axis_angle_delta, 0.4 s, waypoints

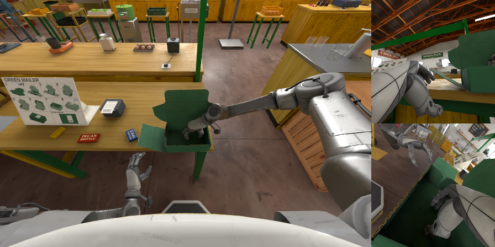R 526 -45 828, 0 0 -100, 3 100 0, 52, tips 13 17 134, 25 85 135, 7 85 135, -12 85 131. L 382 211 815, 83 -27 -48, -56 -45 -70, 69, tips 12 -9 134, 25 -94 136, 7 -94 135, -11 -94 132. Base. Head 0 52. Camera 130 1 1462, 62 0 -78, 0 -100 0

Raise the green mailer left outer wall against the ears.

right position: -0.2 -0.1 -1.1; rotation: 0.52 0.12 0.85 0.1; gripper: 5.1; thumb: 0.0 0.0 0.0; index: 0.0 0.0 0.0; middle: 0.0 -0.1 0.0; ring: 0.0 0.0 0.0
left position: 2.1 -0.4 0.2; rotation: -1.00 0.02 0.00 4.8; gripper: 6.9; thumb: 0.0 0.0 0.0; index: 0.0 0.0 0.0; middle: 0.0 0.0 0.0; ring: 0.0 0.0 0.0
base: 0.0 0.0 0.0
head: 0.1 0.0
